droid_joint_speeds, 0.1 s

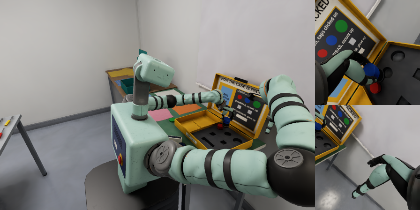R joints 143 92 -109 113 -108 83 -156, 485 -284 1181, 0 0 -100, 100 0 0, 81, tips 13 -10 103, 18 89 104, 3 90 105. L joints 76 33 -44 69 73 -82 51, 677 92 949, 1 -1 -100, -95 30 -2, 39, tips 11 -12 104, 18 -62 105, 3 -65 105. Torso joints 222. Base. Camera -116 -555 1556, 36 81 -46, 90 -43 -4

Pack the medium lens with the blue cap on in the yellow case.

[0.00, 0.00, 0.00, 0.00, 0.00, 0.00, 0.00, 0.00, 0.000, 0.000, 0.000, 0.000, 0.000, 0.000, 0.000, 0.000, 0.000, -0.06, -0.21, -0.06, -0.27, -0.20, 0.32, -0.19, 0.71, 0.000, 0.000, 0.000, 0.000, 0.000, 0.000, 0.000, 0.000, 0.000, 0.000, 0.000, 0.000, 0.00]
